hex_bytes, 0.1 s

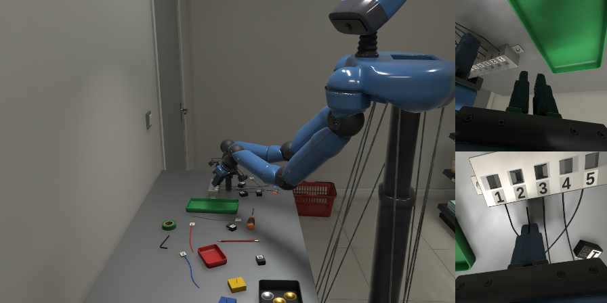R -9 821 1877, 0 100 1, 6 -1 100, 1. L -67 742 1761, -43 81 40, -67 0 -74, 13. Base. Camera 853, -1 32 95, 100 2 0

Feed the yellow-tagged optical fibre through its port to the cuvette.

81F7FA802800800800FFF800800800800800800DD1800800800
